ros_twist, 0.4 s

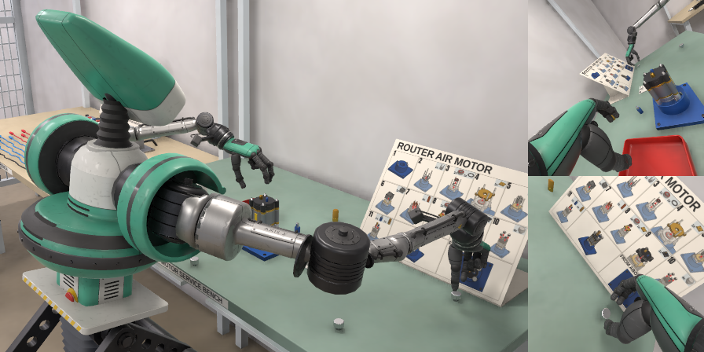R 604 -484 53, -1 -1 -100, 95 32 -1, 35, tips 15 22 124, 24 72 125, 6 72 125, -10 40 66, -22 39 59. L 567 144 121, 15 -31 -94, -37 87 -34, 68, tips 15 -5 125, 24 -88 125, 6 -88 125, -10 -40 66, -22 -39 60. Base. Camera -512 -1039 722, 64 68 -34, 73 -68 1

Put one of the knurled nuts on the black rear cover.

right_twist: {linear: {x: 0.001, y: -0.003, z: -0.064}, angular: {x: 0.00, y: 0.00, z: 0.00}}
right_gripper: {position: 0.036}
right_thumb: {thumb_x: 0.000, thumb_y: 0.000, thumb_z: 0.000}
right_index: {index_x: 0.000, index_y: 0.000, index_z: 0.000}
right_middle: {middle_x: 0.000, middle_y: 0.000, middle_z: 0.000}
right_ring: {ring_x: 0.000, ring_y: 0.000, ring_z: 0.000}
right_little: {little_x: 0.000, little_y: 0.000, little_z: 0.000}
left_twist: {linear: {x: 0.000, y: 0.000, z: 0.000}, angular: {x: 0.00, y: 0.00, z: 0.00}}
left_gripper: {position: 0.068}
left_thumb: {thumb_x: 0.000, thumb_y: 0.000, thumb_z: 0.000}
left_index: {index_x: 0.000, index_y: 0.000, index_z: 0.000}
left_middle: {middle_x: 0.000, middle_y: 0.000, middle_z: 0.000}
left_ring: {ring_x: 0.000, ring_y: 0.000, ring_z: 0.000}
left_little: {little_x: 0.000, little_y: 0.000, little_z: 0.000}
cmd_vel: {linear: {x: 0.000, y: 0.000}, angular: {z: 0.000}}
